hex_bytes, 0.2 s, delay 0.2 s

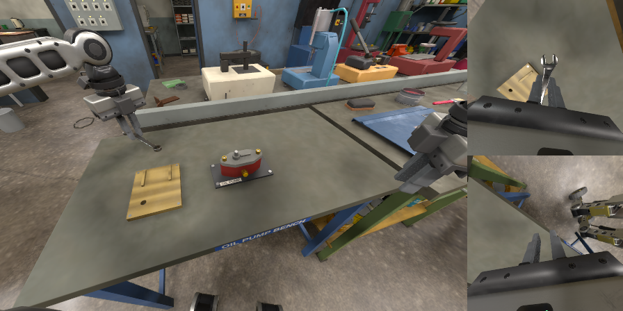R 343 249 190, 0 100 0, -38 0 -92, 20. L -289 265 376, 0 100 0, 57 0 82, 13. Base. Head 7 43. Camera 393, 0 69 73, 100 0 0

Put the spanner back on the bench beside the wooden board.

800800800800800800D0F91E6DF8BD7FD7FA91EFF7800800800800800
